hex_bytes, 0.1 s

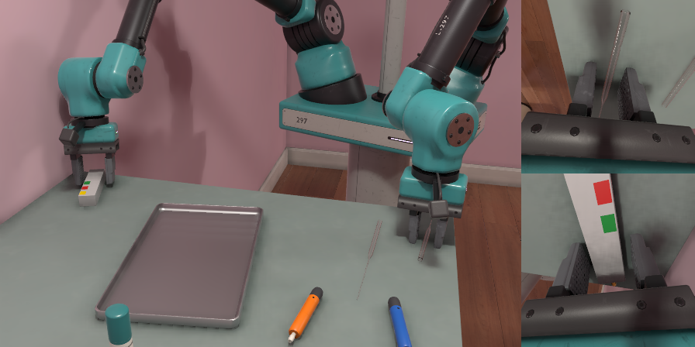R -327 459 1016, 2 98 -20, -100 0 -9, 48. L 263 464 795, -1 100 -1, -92 0 38, 28. Camera 476, 0 41 91, 100 1 0

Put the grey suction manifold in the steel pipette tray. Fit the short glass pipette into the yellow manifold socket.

800800800800800800EA7800800800800800800FFF
